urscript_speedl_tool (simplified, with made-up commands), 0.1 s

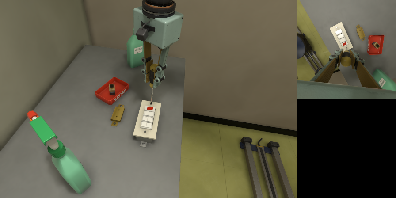R 37 426 493, 0 100 -1, -73 1 68, 31. Base. Camera 631, 4 74 67, 100 -5 0

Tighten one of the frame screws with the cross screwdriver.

speedl(in_tool([-0.007, -0.003, -0.020, 0.03, 0.04, -0.12]), a=5)
rq_move(255)
set_base([0.000, 0.000, 0.00])
